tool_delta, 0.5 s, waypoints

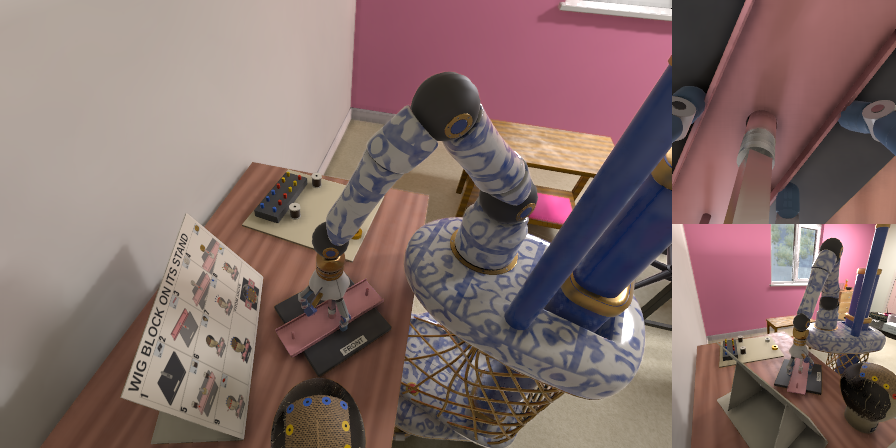R -1 790 490, -1 100 1, -56 -2 83, 88, tips 0 -63 146, 39 25 146, -38 26 146. Base. Camera 823, 2 71 70, 100 -2 0

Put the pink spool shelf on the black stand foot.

R500500500501500500526t500490500i516508500m484508500 B501499500
